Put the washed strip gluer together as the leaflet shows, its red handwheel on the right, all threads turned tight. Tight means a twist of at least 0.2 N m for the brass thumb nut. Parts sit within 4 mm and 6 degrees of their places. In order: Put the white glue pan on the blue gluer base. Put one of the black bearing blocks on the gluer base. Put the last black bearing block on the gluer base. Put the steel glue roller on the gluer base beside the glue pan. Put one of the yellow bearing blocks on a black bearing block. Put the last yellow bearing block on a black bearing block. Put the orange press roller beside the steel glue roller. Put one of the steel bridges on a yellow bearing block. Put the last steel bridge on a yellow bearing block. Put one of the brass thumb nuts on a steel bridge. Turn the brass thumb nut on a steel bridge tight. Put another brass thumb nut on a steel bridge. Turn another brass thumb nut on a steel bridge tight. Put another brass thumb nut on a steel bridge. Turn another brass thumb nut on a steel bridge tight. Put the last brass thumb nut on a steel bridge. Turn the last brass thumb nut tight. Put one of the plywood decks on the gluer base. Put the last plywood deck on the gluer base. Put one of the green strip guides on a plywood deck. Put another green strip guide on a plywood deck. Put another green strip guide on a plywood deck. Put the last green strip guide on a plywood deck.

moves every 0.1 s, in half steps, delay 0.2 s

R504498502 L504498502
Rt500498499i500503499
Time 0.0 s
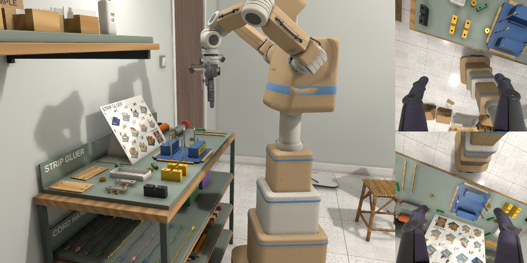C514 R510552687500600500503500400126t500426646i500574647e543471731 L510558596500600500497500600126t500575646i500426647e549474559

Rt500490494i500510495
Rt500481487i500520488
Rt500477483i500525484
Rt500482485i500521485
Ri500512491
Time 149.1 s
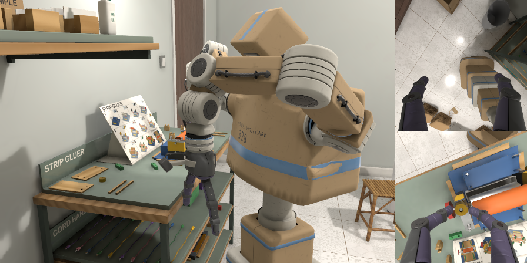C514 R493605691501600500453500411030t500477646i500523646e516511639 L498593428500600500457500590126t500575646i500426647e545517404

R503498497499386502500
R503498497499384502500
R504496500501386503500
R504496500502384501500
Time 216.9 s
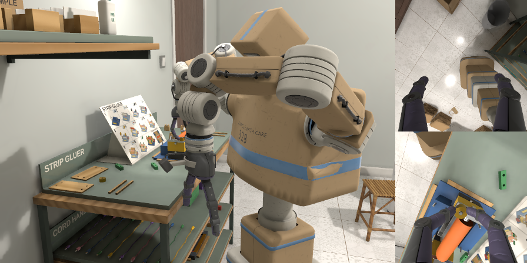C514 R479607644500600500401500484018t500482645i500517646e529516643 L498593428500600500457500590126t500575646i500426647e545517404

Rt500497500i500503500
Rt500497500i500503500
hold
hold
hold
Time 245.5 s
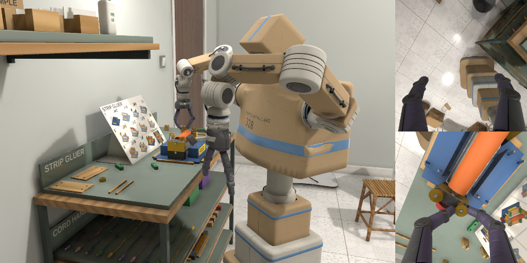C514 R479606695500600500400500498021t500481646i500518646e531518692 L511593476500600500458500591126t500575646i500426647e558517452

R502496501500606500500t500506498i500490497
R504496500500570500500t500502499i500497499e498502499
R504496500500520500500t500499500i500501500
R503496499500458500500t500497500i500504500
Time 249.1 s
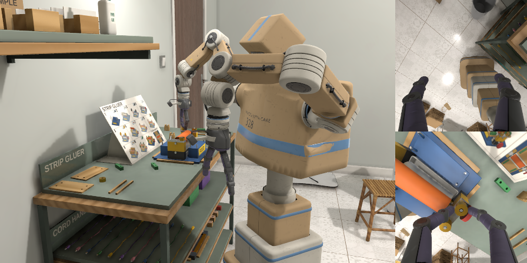C514 R479606695500600500465500594024t500479646i500520647e522500675 L511593476500600500458500591126t500575646i500426647e558517452

Rt500517493i500475489
R503496499500508500500t500518493i500474489
R503496499500548500500t500515494i500478491
R503496499500590500500t500509497i500487496
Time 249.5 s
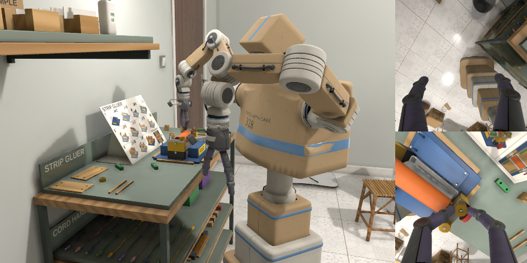C514 R479606695500600500466500594020t500481645i500518645e522500675 L511593476500600500458500591126t500575646i500426647e558517452

R503496499502610501500t500506498i500491497
R503496499502616501500t500507498i500490497
R503496499500616500500t500509497i500488496
R503498499500616500500t500510496i500486495
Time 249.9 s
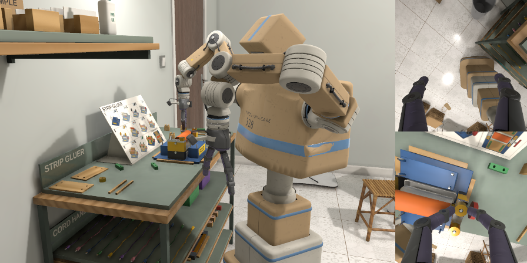C514 R479606695500600500527500596021t500481645i500518646e525502678 L511593476500600500458500591126t500575646i500426647e558517452

R503498499500618500500t500511496i500484494
R504496500500616500500t500512496i500483494
R504496500500618500500t500513495i500481493
R503496499500618500500i500482493
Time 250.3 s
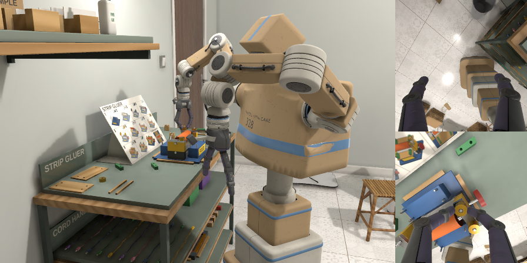C514 R479606695500600500590500544021t500481645i500518646e527505682 L511593476500600500458500591126t500575646i500426647e558517452

R503498499500618500500t500512496i500484494
R503498499500616500500
R504496500500614500500t500511496i500485494
R504496500500616500500i500486495
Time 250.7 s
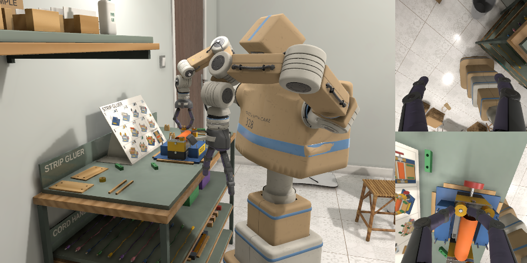C514 R479606695500600500593500462021t500481645i500518646e529509686 L511593476500600500458500591126t500575646i500426647e558517452

R504498500500616500500t500510496i500487495
R504498500500616500500
R504496500500616500500t500510497
R503496499500616500500
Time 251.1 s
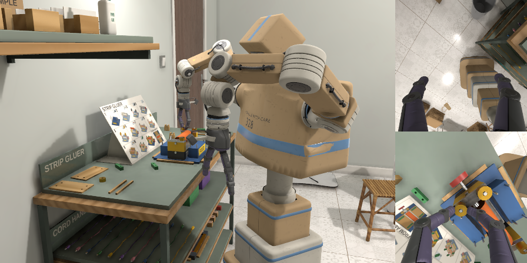C514 R479606695499600500535500406021t500481645i500518646e531513689 L511593476500600500458500591126t500575646i500426647e558517452

R503498499500616500500t500511496i500485494
R503498497500616500500
R503498497500618500500
R503498499498618499500t500510496i500486495e495504502
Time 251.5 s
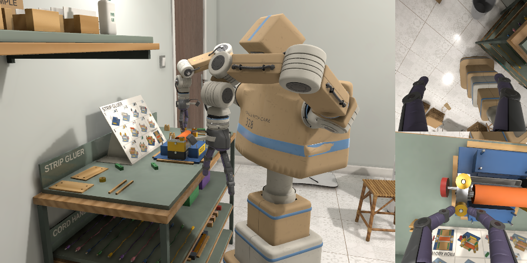C514 R479606695499600501454500411021t500481646i500518646e531517691 L511593476500600500458500591126t500575646i500426647e558517452

R503496499498616499500
R503496497500616500500e495498498
R503498499500616500500i500484494e497496497
R503496499500614500500
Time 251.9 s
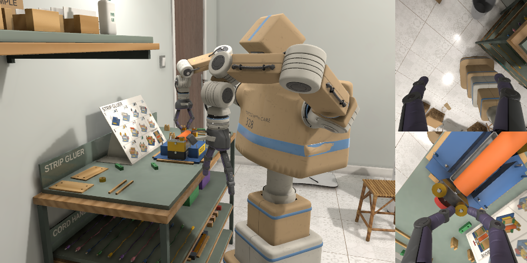C514 R479606695500600500403500476021t500481645i500518646e531518692 L511593476500600500458500591126t500575646i500426647e558517452

R503496499499618502500
R503498499499608502500t500508497i500488496e500500500
R503496499500570500500t500503499i500496499
R503494499500520500500t500499500i500501500
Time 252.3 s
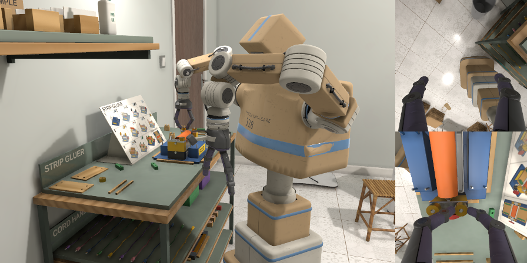C514 R479607695500600500422500562021t500481645i500518646e531519692 L511593476500600500458500591126t500575646i500426647e558517452

R503496499500460500500t500497500i500503500
R503496499502412501500t500497500i500503500
R503496499502388501500
R503496497500384500500i500502500
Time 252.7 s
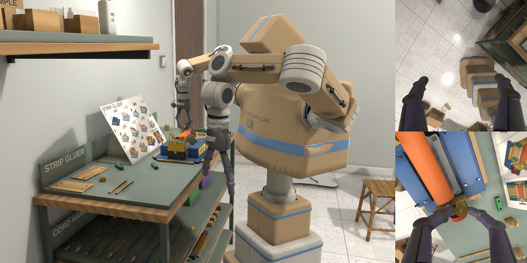C514 R479606695500600500417500555025t500479646i500520646e531516691 L511593476500600500458500591126t500575646i500426647e558517452

R503496499500386500500t500499500i500502500
R503496499500384500500t500498500
R503496499500384500500
R503496499500386500500e489478482
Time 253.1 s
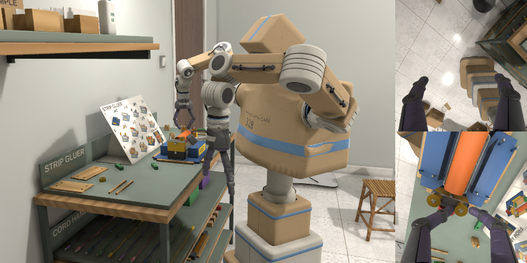C514 R479606695500600501403500476030t500477646i500523646e530513688 L511593476500600500458500591126t500575646i500426647e558517452

R503498499500386500500
R505496498500384500500
R505496498500384500500
R503496499500386500500
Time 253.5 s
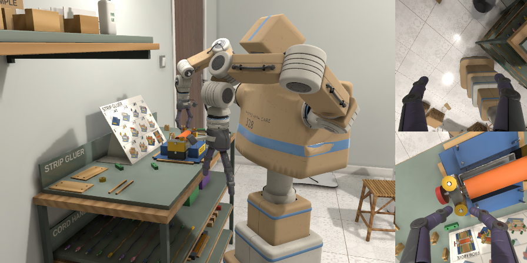C514 R479606695500600500452500412032t500475646i500524646e529509685 L511593476500600500458500591126t500575646i500426647e558517452

R503498499500386500500
R503498499500384500500
R503496499500386500500
R503496499500388500500
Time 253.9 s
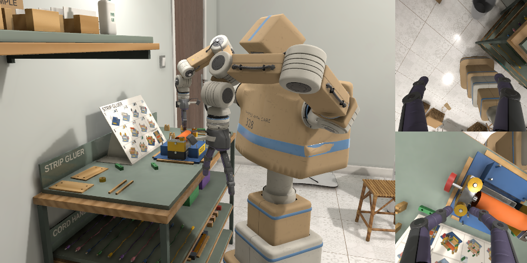C514 R479606694500600500534500406032t500475646i500524646e527505682 L511593476500600500458500591126t500575646i500426647e558517452

R504496500499386502500
R504496500499386502500e493492490
R503496499500384500500
R502498501502386501500e497502501
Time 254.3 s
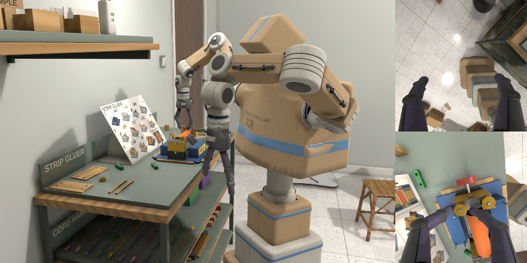C514 R480606695500600500592500461032t500475646i500524646e525502679 L511593476500600500458500591126t500575646i500426647e558517452

R502496501500384500500
R503496499500384500500e499502502
R503496499500386500500e497500501
R503498499499392502500t500504500i500496500e499502502
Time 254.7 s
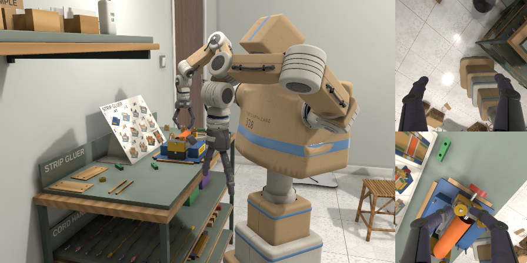C514 R480606695500600500591500541032t500475646i500524646e524502678 L511593476500600500458500591126t500575646i500426647e558517452

R504498500500430500500
R503500499i500496500
Ri500496499
Rt500511496i500484494
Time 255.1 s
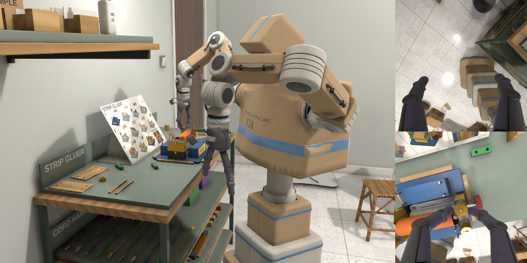C514 R480606695500600500550500586026t500479646i500521646e524502678 L511593476500600500458500591126t500575646i500426647e558517452

Rt500519492i500472487
R503496499t500521491i500469485
R503496499500508500500t500519492i500473487
R503496499499546502500t500518493i500474488
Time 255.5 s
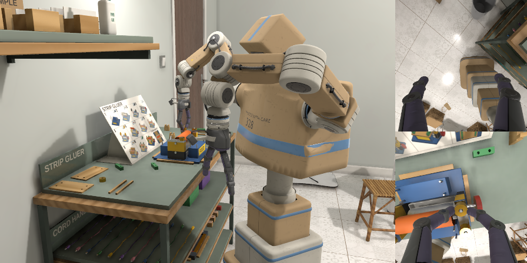C514 R479607695500600500551500586019t500481645i500517645e524502678 L511593476500600500458500591126t500575646i500426647e558517452

R503496499499588502500t500516494i500476490
R503496499500608500500t500515494i500478490
R503496499500614500500t500514494i500479491
R503496499500616500500t500513495i500481492
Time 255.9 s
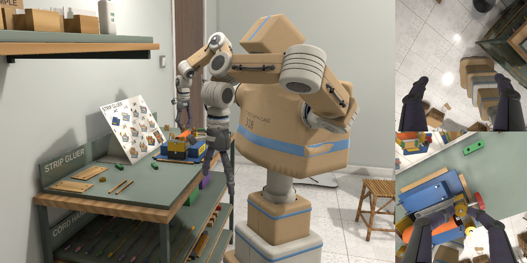C514 R479607695499600500581501558019t500481645i500517645e526504681 L511593476500600500458500591126t500575646i500426647e558517452

R503496499500616500500i500482493
R504496500500616500500t500512496
R504496500500614500500i500483494
R504496500500614500500t500511496i500484494
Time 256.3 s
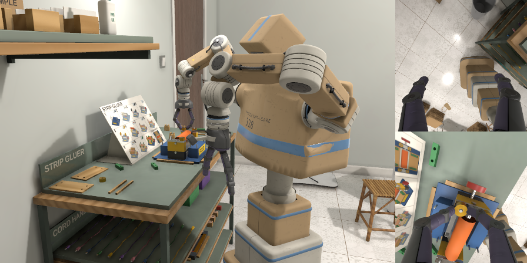C514 R479607695499600500598501480019t500481645i500517646e528508684 L511593476500600500458500591126t500575646i500426647e558517452

R503496499501614498500t500511496i500485494
R503496499501614498500t500510497i500486495
R504496500500618500500t500509497i500487496
R504496500500614500500i500488496
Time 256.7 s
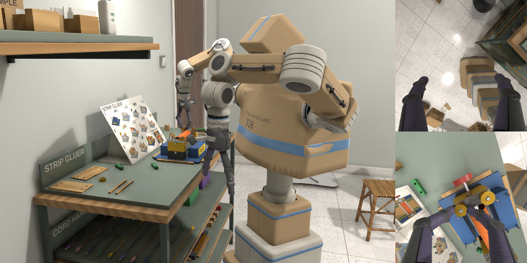C514 R479607694500600500551500414020t500481645i500517646e529512687 L511593476500600500458500591126t500575646i500426647e558517452

R504498500500616500500t500508497i500489496
R503498497500614500500t500507497i500490496
R505496498500616500500t500506498i500491497
R504496500500616500500t500506498i500492497
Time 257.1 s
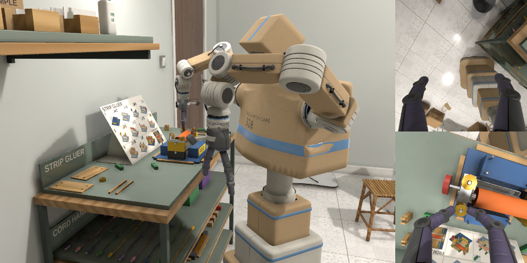C514 R479607695500600500471500404020t500481646i500518646e531516690 L511593476500600500458500591126t500575646i500426647e558517452

R505498498500616500500t500507498i500490497
R503498497500614500500i500488496e495504502
R503498497500616500500t500508497i500487495
R503496499500616500500e496498498
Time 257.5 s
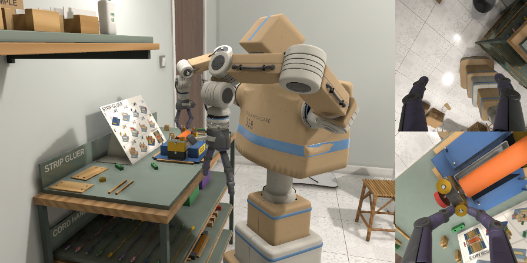C514 R479607695500600500410500456021t500481645i500518646e531518692 L511593476500600500458500591126t500575646i500426647e558517452

R503498499499616502500i500488496e496498498
R503498499499614502500
R504496500500608500500t500506498i500490497
R505496504501570498500t500502499i500497499
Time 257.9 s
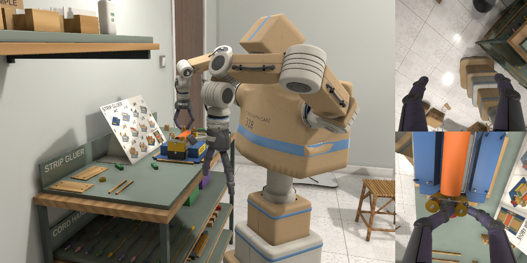C514 R479607694500600500407500537021t500481646i500518646e531519692 L511593476500600500458500591126t500575646i500426647e558517452

R506496505500522500500t500498500i500501500
R504496500500458500500t500496500i500503500
R504496500500410500500i500503500
R501496498500386500500
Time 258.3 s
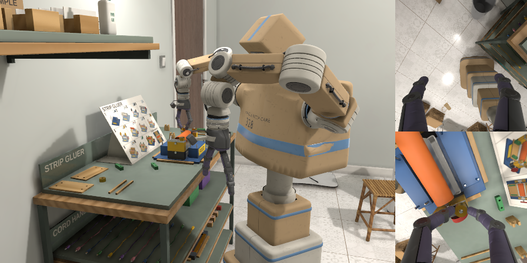C514 R479607695500600500427500568023t500480645i500519646e531519692 L511593477500600500458500591126t500575646i500426647e558517452

R501496498500382500500
R503496497500384500500i500501500
R503496497500382500500t500499501i500502500
R503496499499384502500
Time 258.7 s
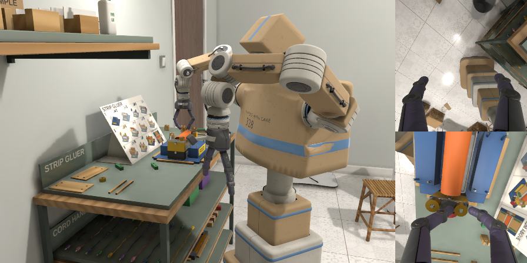C514 R479607695500600500400500495028t500477645i500522646e530516690 L511593476500600500458500591126t500575646i500426647e558517452

R503498499499392502500t500503501i500495500
R503500499500430500500t500505500i500495500
Rt500505500
R503498499t500506500i500495500
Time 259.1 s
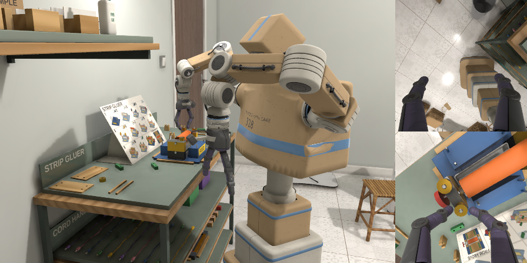C514 R479607694500600500433500425027t500478646i500521647e530513688 L511593476500600500458500591126t500575646i500426647e558517452

Rt500507498i500491497
Rt500518492i500474488
Rt500528485i500461477
R503496499500504500500t500526486i500464479
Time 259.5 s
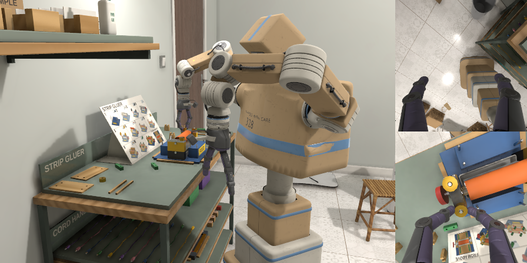C514 R479607695500600500437500423020t500481646i500518646e530513688 L511593476500600500458500591126t500575646i500426647e558517452

R503496499500534500500t500526487i500463479e498500499
R501496498500566500500i500462478
R501494498500584500500t500527486i500461477
R501496498501582503500
